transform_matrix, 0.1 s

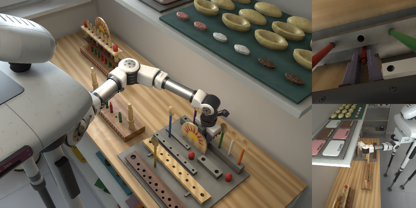R 713 -303 79, 7 -2 -100, -21 -98 0, 14. Base. Camera -81 -675 1101, 55 47 -69, 65 -76 0
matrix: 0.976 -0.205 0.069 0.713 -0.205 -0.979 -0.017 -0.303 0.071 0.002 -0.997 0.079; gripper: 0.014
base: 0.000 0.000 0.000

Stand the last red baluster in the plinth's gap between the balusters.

matrix: 0.976 -0.205 0.069 0.713 -0.204 -0.979 -0.017 -0.303 0.071 0.003 -0.997 0.080; gripper: 0.000
